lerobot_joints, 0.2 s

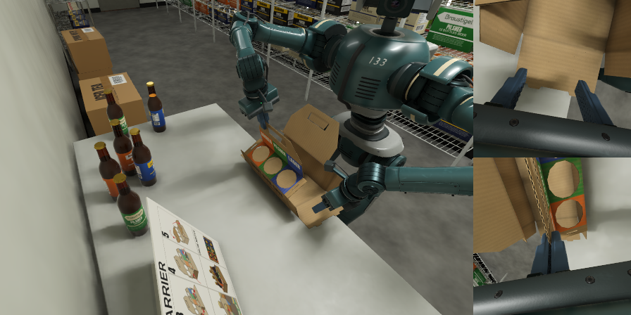R joints 105 21 -101 89 -59 93 -25, 412 -60 1037, -31 0 -95, 95 0 -31, 1. L joints 97 67 -124 124 -86 45 -41, 346 194 870, 1 -43 -90, -100 0 -1, 69. Torso joints 402. Base. Camera 855 501 1507, -39 -65 -65, -86 51 1
{"right_j1.pos": 105.4, "right_j2.pos": 21.5, "right_j3.pos": -100.7, "right_j4.pos": 88.9, "right_j5.pos": -58.9, "right_j6.pos": 93.3, "right_j7.pos": -24.5, "right_grip.pos": 1, "left_j1.pos": 97.3, "left_j2.pos": 66.6, "left_j3.pos": -124.0, "left_j4.pos": 123.8, "left_j5.pos": -86.0, "left_j6.pos": 45.0, "left_j7.pos": -40.9, "left_grip.pos": 63, "t1.pos": 402.5, "forward.pos": 0.0, "left.pos": 0.0, "turn_left.pos": 0.0}

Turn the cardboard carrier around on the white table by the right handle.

{"right_j1.pos": 105.0, "right_j2.pos": 20.6, "right_j3.pos": -100.6, "right_j4.pos": 86.1, "right_j5.pos": -59.2, "right_j6.pos": 94.2, "right_j7.pos": -26.2, "right_grip.pos": 0, "left_j1.pos": 97.3, "left_j2.pos": 67.6, "left_j3.pos": -124.0, "left_j4.pos": 123.9, "left_j5.pos": -85.8, "left_j6.pos": 45.3, "left_j7.pos": -41.9, "left_grip.pos": 63, "t1.pos": 402.5, "forward.pos": 0.0, "left.pos": 0.1, "turn_left.pos": 0.0}
